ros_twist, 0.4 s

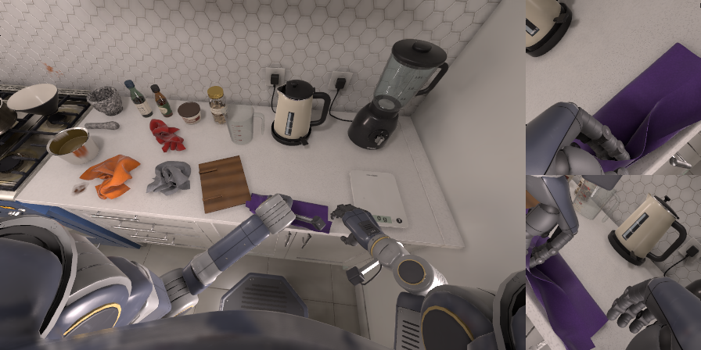R 312 -204 510, 24 10 -97, 90 36 26, 50, tips 15 14 124, 21 79 125, 4 79 125, -13 80 121, -28 81 110. L 339 -33 460, -17 3 -99, -97 16 17, 1, tips 15 -37 124, 24 -53 126, 6 -54 125, -10 -40 66, -21 -39 60. Base. Head 6 57. Camera 101 6 1095, 54 5 -84, 10 -100 0

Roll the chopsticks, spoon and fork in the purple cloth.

right_twist: {linear: {x: 0.000, y: -0.009, z: -0.001}, angular: {x: 0.00, y: 0.00, z: 0.00}}
right_gripper: {position: 0.050}
right_thumb: {thumb_x: 0.000, thumb_y: 0.000, thumb_z: 0.000}
right_index: {index_x: 0.000, index_y: 0.000, index_z: 0.000}
right_middle: {middle_x: 0.000, middle_y: 0.000, middle_z: 0.000}
right_ring: {ring_x: 0.000, ring_y: 0.000, ring_z: 0.000}
right_little: {little_x: 0.000, little_y: 0.000, little_z: 0.000}
left_twist: {linear: {x: 0.004, y: -0.001, z: -0.001}, angular: {x: 0.00, y: 0.00, z: 0.00}}
left_gripper: {position: 0.000}
left_thumb: {thumb_x: 0.000, thumb_y: -0.015, thumb_z: 0.001}
left_index: {index_x: 0.000, index_y: 0.009, index_z: -0.002}
left_middle: {middle_x: 0.000, middle_y: 0.014, middle_z: 0.001}
left_ring: {ring_x: 0.000, ring_y: 0.000, ring_z: 0.000}
left_little: {little_x: 0.000, little_y: 0.000, little_z: 0.000}
cmd_vel: {linear: {x: 0.000, y: 0.000}, angular: {z: 0.000}}
head: {pan: 0.00, tilt: 0.00}
